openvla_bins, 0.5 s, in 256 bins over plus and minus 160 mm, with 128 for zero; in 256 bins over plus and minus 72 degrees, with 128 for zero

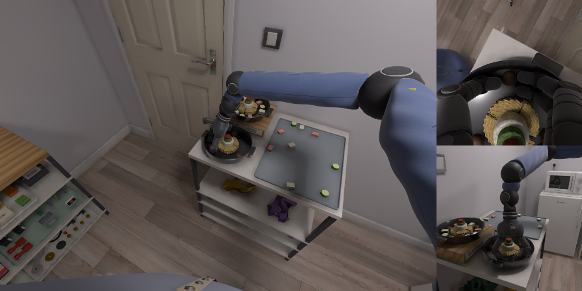R -33 -2 966, -32 65 69, 4 -72 69, 26, tips 0 -25 159, 15 23 160, -15 24 161. Camera 741, 0 -67 -75

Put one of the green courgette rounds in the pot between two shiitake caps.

134 106 101 128 141 120 45 128 128 128 128 128 128 128 128 127
